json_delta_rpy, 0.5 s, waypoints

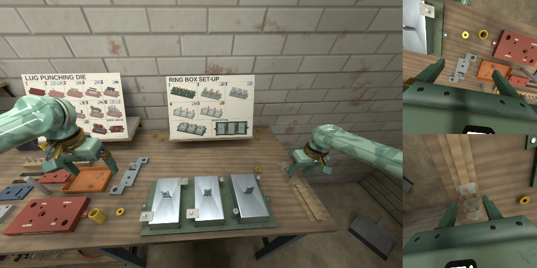R 459 -438 58, 0 1 -100, 1 100 1, 57. L 407 319 198, -1 1 -100, -1 100 1, 110. Base. Camera 138 -4 570, 76 -4 -65, -5 -100 0

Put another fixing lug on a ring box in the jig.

{"right": {"position": {"x": -20.4, "y": -0.2, "z": -35.5}, "rotation": {"roll": 0.0, "pitch": 0.0, "yaw": -0.8}}, "left": {"position": {"x": -0.1, "y": 0.1, "z": 0.0}}}
